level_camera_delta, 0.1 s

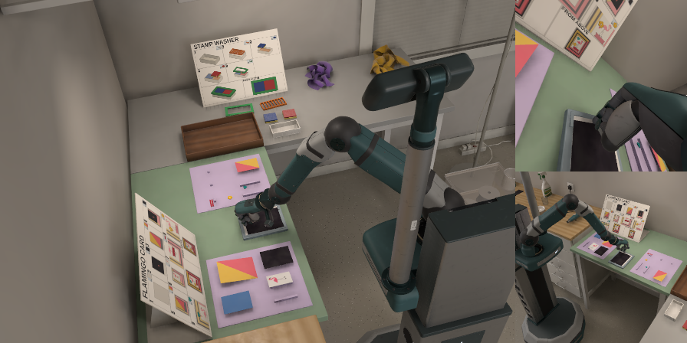R -160 1331 1213, -10 98 14, -94 -14 31, 0, tips 21 44 80, 18 47 124, 6 44 75. Base. Camera 1360, -6 67 74, 100 9 0

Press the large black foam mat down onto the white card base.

R500502501505499506501t500500500i500500500m500500500 B500500500
